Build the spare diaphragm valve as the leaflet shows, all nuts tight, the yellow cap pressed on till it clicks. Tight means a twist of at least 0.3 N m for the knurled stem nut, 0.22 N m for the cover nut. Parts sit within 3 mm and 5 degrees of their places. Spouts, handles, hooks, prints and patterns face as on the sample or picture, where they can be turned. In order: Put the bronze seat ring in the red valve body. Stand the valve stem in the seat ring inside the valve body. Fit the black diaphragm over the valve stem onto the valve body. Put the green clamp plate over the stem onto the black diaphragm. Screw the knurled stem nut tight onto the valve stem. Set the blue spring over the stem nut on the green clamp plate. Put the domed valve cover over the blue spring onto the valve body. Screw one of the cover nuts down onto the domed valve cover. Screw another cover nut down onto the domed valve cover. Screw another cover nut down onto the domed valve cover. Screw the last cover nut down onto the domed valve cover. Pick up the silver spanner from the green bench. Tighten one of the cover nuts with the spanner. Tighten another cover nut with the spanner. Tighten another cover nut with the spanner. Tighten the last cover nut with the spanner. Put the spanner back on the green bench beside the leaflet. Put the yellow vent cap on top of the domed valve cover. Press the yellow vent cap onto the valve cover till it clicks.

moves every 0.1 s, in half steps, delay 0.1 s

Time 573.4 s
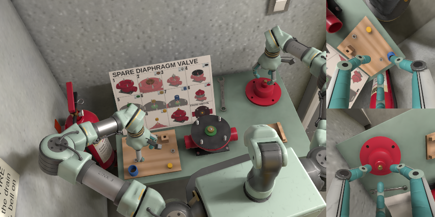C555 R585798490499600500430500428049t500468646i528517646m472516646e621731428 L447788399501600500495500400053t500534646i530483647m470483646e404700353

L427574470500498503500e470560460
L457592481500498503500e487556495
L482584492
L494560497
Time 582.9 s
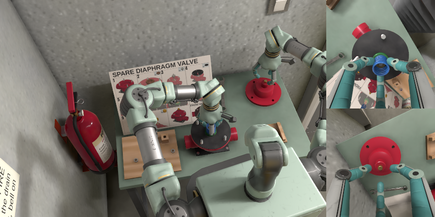C555 R585798490499600500430500428049t500468646i528517646m472516646e621731428 L518793425502600499496499400033t500525646i521489646m478487646e457709399

R503548497 Lt500502500i502499500m498499500
R503556497 L500494497t500503500i503499500m497499500
R502550496 L500478497t500504500i503498500m497498500
R502534496 L493456498500498500500i504497500
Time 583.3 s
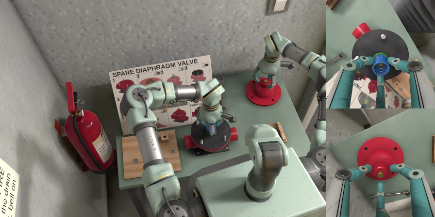C555 R586807490499600500430499428049t500468646i528517646m472516646e620735428 L518793425502600499496499400039t500528646i524487647m476486646e457709399

L465442501500484500500m498499500
R499502496 L432440504501468501500t500501500
L397458507501454501500
L377478510500448500500
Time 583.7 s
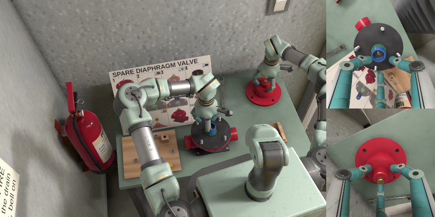C555 R586810490499600500430500428049t500468646i528517646m472516646e620738428 L511784426501600499508499400045t500531647i527485647m474485646e452703397

L364494511500444500500
L361498511499442501500m499499500
L361498511500444503500
L362498512500444503500
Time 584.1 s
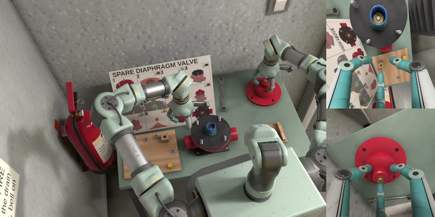C555 R586810490499600500430500428049t500468646i528517646m472516646e620738428 L488782428501600500540499408046t500531647i527485647m473484646e436702388

L362498512501444501500
L362500512501444501500
L367512511501444501500
L378530511499444501500
